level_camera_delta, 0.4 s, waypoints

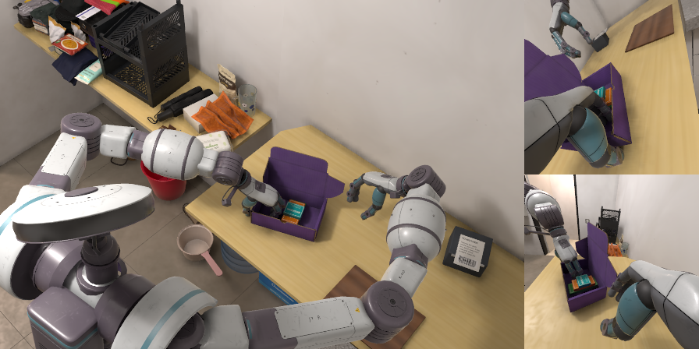R 343 1443 1066, -37 92 -15, -43 -3 90, 50, tips 21 23 153, 30 93 155, 6 93 155. L 42 1561 1117, -4 99 11, -100 -4 0, 59, tips 22 -17 153, 29 -95 153, 6 -98 154. Base. Camera 2486, 2 77 63, 100 -3 0

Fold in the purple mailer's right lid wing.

R506498538497529517499t500500500i500500499m500501499 L497513500500500503502t500500500i502495502m500500500 B500500500
